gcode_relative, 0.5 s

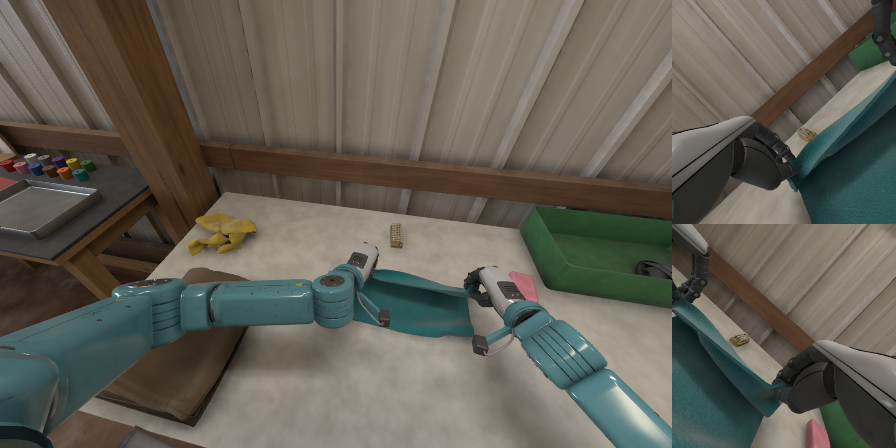R 549 -159 86, 43 14 -89, 87 19 46, 0, tips 15 47 122, 23 56 125, 4 55 124. L 544 72 77, 45 -6 -89, -89 3 -45, 0, tips 17 -45 122, 23 -59 126, 4 -53 124. Base. Head 18 42. Camera 144 26 580, 71 23 -67, 31 -95 0

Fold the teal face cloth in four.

T1 G91 G1 X-29.2 Y-2.6 Z-24.6 A0.1 B-5.6 C-1.5 S0.0
T2 G91 G1 X-25.9 Y-2.1 Z-21.3 A1.1 B-5.8 C1.8 S0.4
T2 M100 (middle) 0.3 1.1 -0.3
